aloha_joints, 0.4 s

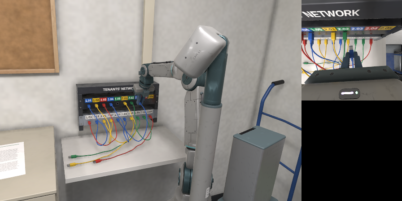R joints 46 18 40 87 -15 55 8, 619 -141 248, 41 -8 -91, -20 -98 0, 13. Torso joints 373. Base. Camera -416 627 660, 74 -61 -30, -62 -78 5
[0.794, 0.309, 0.697, 1.511, -0.255, 0.963, 0.138, 0.12, 0.373, 0.000, 0.000, 0.000]

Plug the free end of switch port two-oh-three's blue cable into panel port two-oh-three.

[0.720, 0.409, 0.631, 1.413, -0.339, 0.970, 0.245, 0.00, 0.373, 0.000, 0.000, 0.000]
